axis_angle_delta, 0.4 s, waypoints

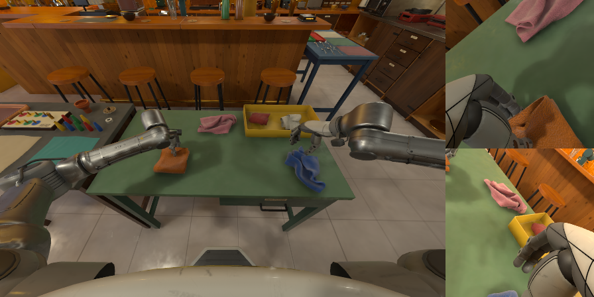R 520 -313 961, 0 0 -100, 86 50 0, 47, tips 13 19 134, 25 82 135, 7 83 135, -11 83 131. L 595 235 832, -30 1 -95, -95 0 30, 13, tips 16 -36 134, 25 -66 135, 6 -65 135, -11 -65 131. Base. Head 0 50. Camera 132 -1 1414, 64 0 -77, 0 -100 0

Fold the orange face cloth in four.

right position: 0.0 0.0 0.0; gripper: 4.8; thumb: 0.0 0.1 0.0; middle: 0.0 -0.1 0.0
left position: 0.5 -0.1 0.1; rotation: -0.03 -1.00 -0.01 11.1; gripper: 2.0; thumb: 0.0 0.4 0.0; index: 0.0 -0.3 0.0; middle: 0.0 -0.5 0.0; ring: 0.0 -0.4 0.0
base: 0.0 0.0 0.0
